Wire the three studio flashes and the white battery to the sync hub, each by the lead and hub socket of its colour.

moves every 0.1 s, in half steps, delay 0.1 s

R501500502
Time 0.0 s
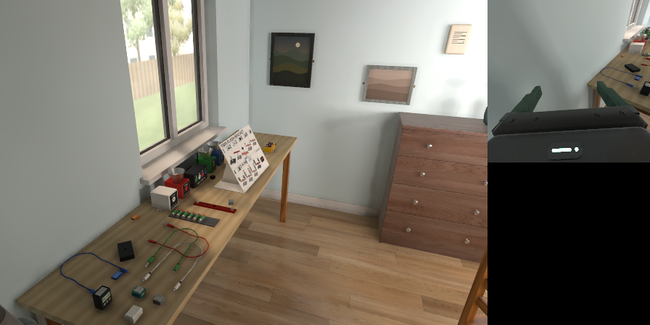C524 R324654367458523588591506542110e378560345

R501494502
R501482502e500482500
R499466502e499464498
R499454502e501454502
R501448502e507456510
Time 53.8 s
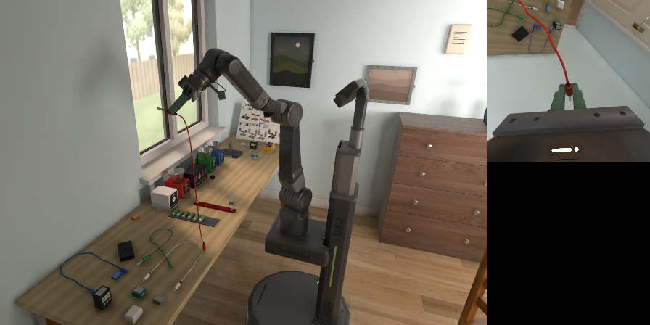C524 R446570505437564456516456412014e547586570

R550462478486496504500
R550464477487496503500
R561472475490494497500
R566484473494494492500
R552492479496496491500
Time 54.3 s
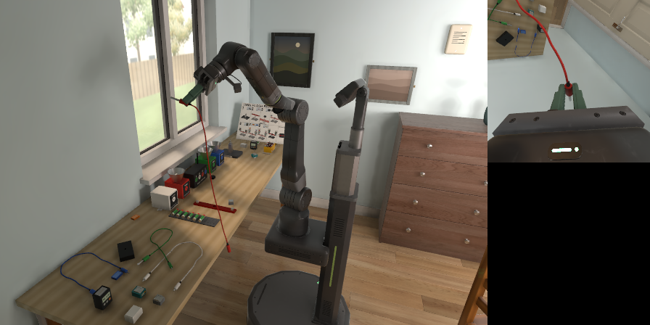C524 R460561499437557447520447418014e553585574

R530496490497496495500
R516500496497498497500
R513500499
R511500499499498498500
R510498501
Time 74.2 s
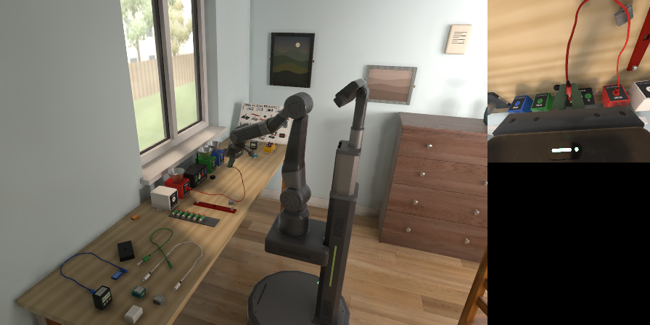C524 R483683654468592522454505411010e563584589

R499404450499494498500
R484402460499492498500
R469400471501492498500
R458400480500494500500
R447404487499494502500
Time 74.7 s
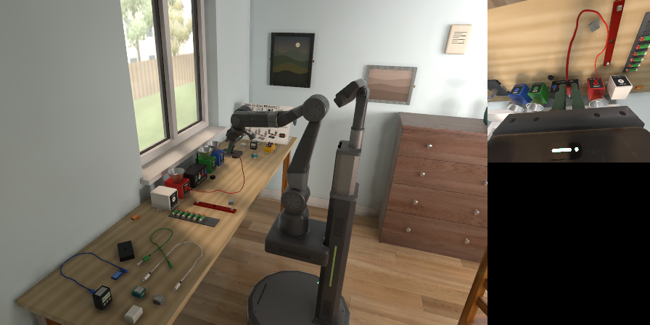C524 R482657641469593520460507409010e577584583

R445418495499492502500
R461480514502494501500
R485548531502496501500
R506588537504498499500
R519598534
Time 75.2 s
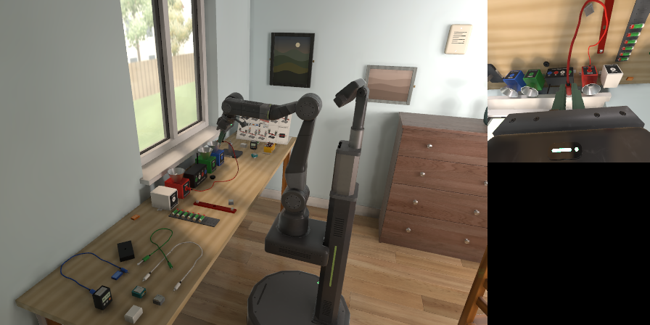C524 R472647643468593519465507407010e570584586

R519602534
R513600537502500501500
R502592538
R496584538499500502500
R487578540496500505500
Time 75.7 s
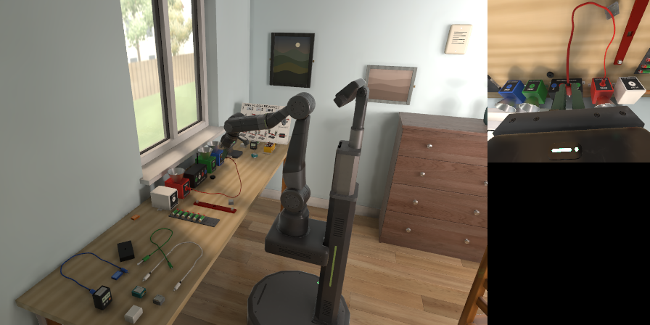C524 R475673653468592521465509407010e562584589

R480574542496500507500
R476570543496498507500
R473566544496498507500
R472562542496498507500
R471558538496498505500
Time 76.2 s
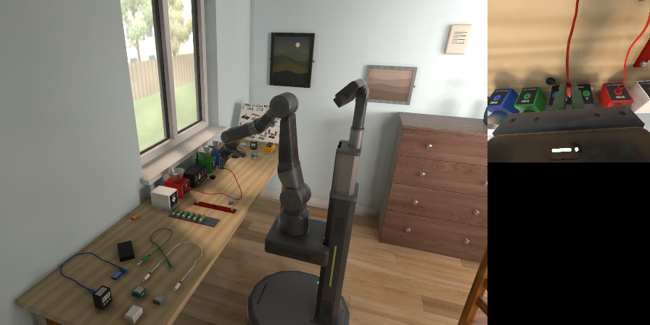C524 R469693664463591517466503406010e545586601

R471546529499500504500
R469536521499500502500
R467530516499500502500
R467526514
R473520509
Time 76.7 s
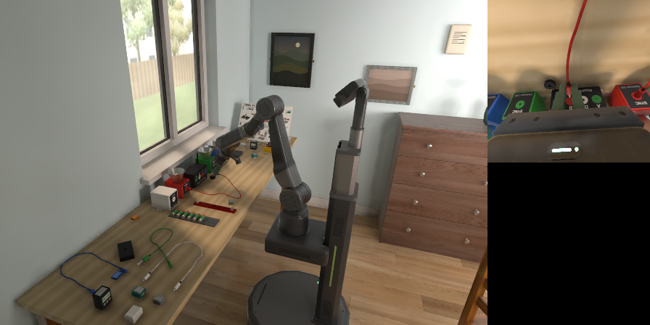C524 R460706672460590514466500406010e531592611

R482514505
R489506501
hold
R501498498
hold
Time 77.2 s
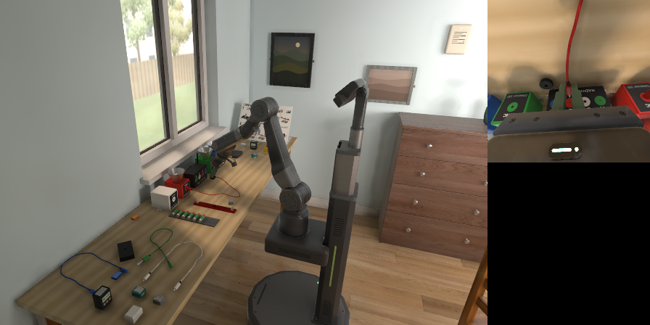C524 R455709673460590514466500406010e526594614

hold
R500498500
R495498503
R493498504499500498500
R491498504
R491498502499500498500
R491500502
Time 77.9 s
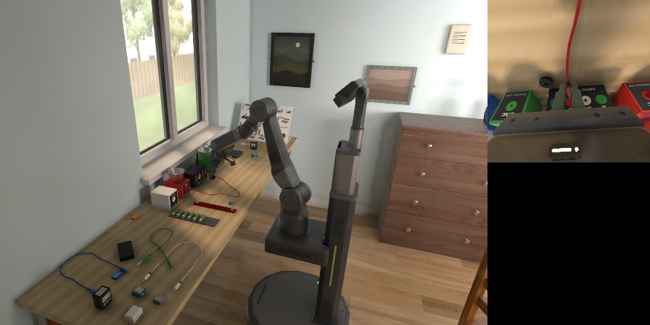C524 R454709674461591514466500406010e525595615

R493500502501500498500
R493498504501500498500
R491498504499500498500
R491498504499500498500
R491498504
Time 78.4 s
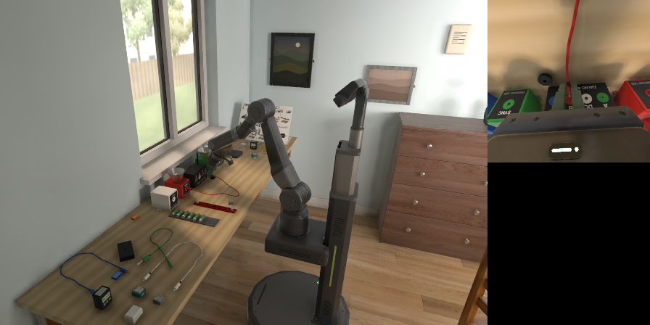C524 R451709675463592513466500406010e523596616

R491498502
R493500502
R491498502
R491498502
R491498502
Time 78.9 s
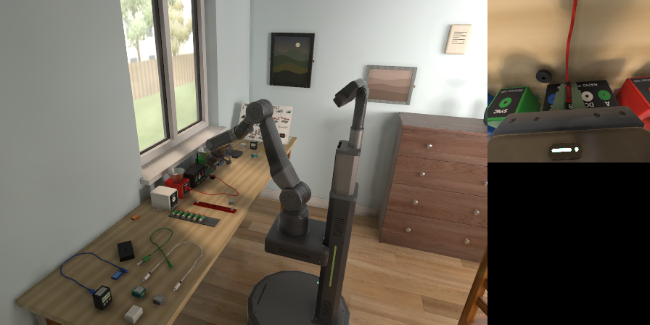C524 R448709676463592513466500406010e521597617

R491498504
R489496503500500500500
R486498504
R486498504
R484498506
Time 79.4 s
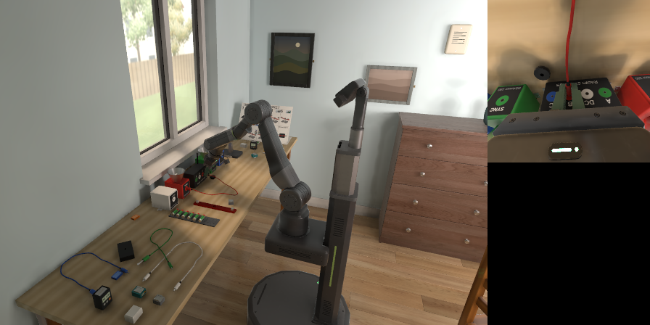C524 R446709677464593512467500406010e519598617

R481498507
R481498507
hold
hold
R493498502
R500498500503500503515
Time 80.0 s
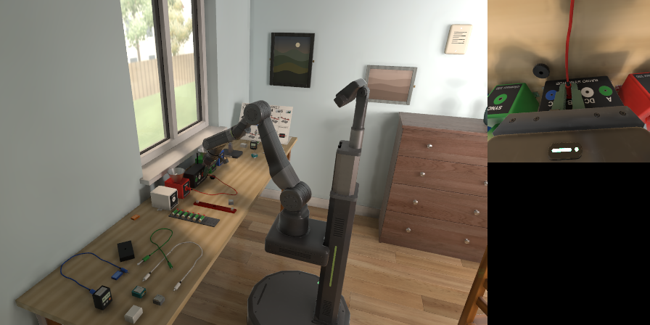C524 R445709678465593512467499406010e518599618

hold
hold
hold
R503496497
R507486496
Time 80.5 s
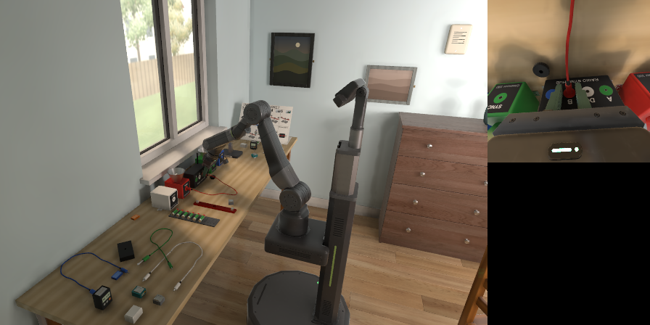C524 R445709678464592513467500406025e518599618

R512472495
R521456491
R529442485502496499503
R536446475507484496500
R541458466512474493504
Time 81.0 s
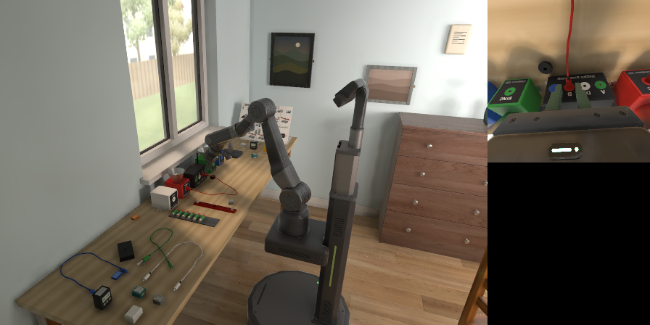C524 R449701676464592513468501405025e525595614

R542468460515470492500
R543474458515468492500
R542476460515468490500
R542476460517468490505
R540476459517468492500
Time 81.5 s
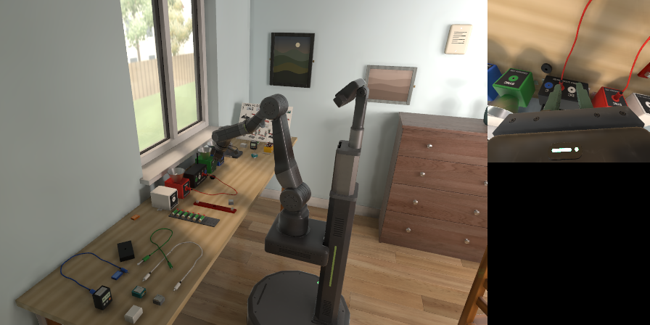C524 R460692666467593516495515401029e538588604

R540478459515468492500
R540478461515468490500
R537480465515470492503
R531482469512474493500
R525484476510480494500
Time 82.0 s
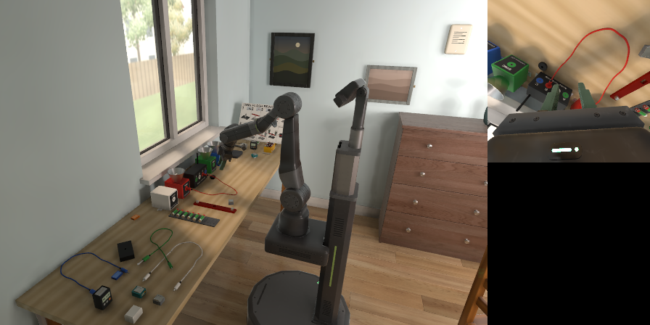C524 R471686656468593520525529408037e551585594

R519490483507486496500
R512494487505490497500
R506496493
hold
hold
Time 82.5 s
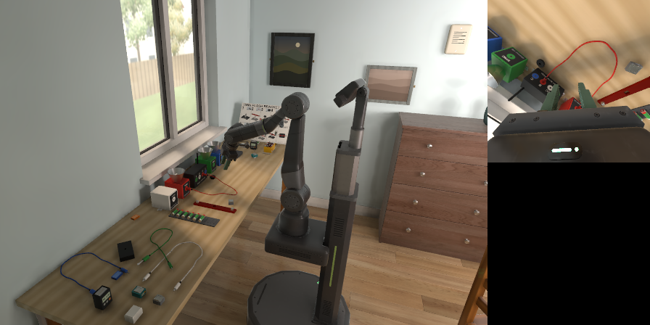C524 R475683652469592522538534414037e558584591

hold
B500503500
B500511500
R499500498 B500522500
B499534501
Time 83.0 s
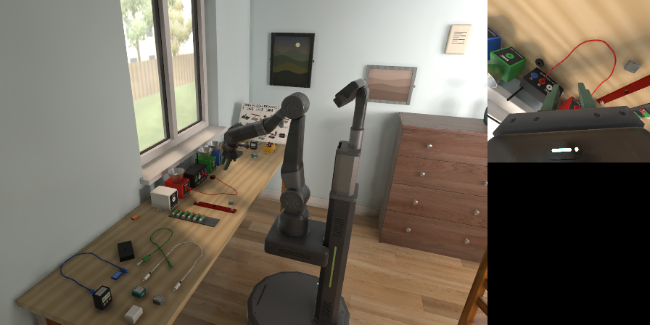C524 R474684650469592522537533413037e557584589

B499545501
B499554501
B499560500
B498564500
B498565501
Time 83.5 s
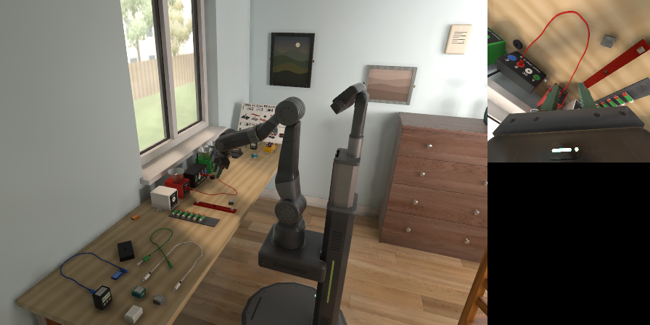C524 R465684623469592522538533414037e549584566

B499565501
B499563501
B499559500
B499552501
B499543501
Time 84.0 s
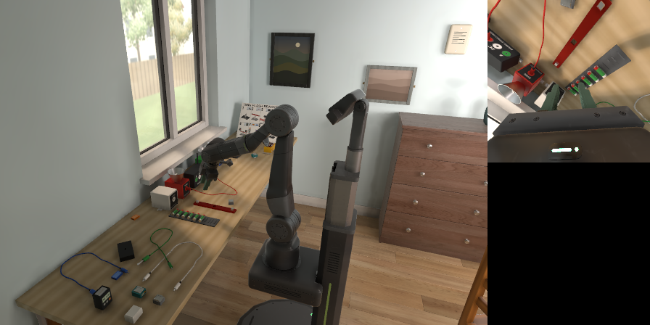C524 R454683591469592522538534414037e538584533

B499533500
B499522500
B500510500
hold
hold
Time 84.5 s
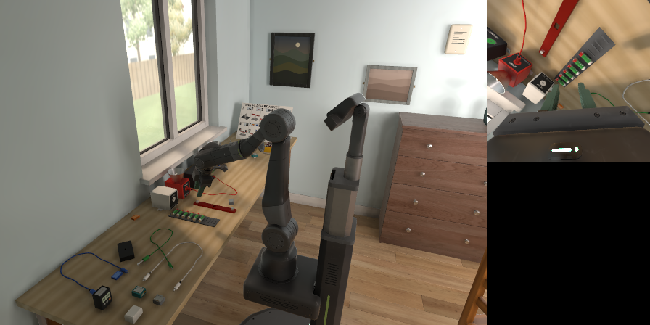C524 R450683578469592522538534414037e533584518

hold
hold
R498500491501496498500
R496502484499490498500
R492502475499484496500
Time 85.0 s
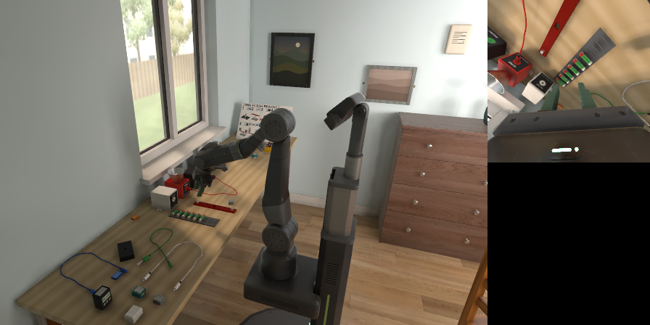C524 R450684578469593521540533415037e533584518

R489504466498478493500
R485504456499472489500
R483506450497468489500
R482506445497464489500
R484506444497464489500
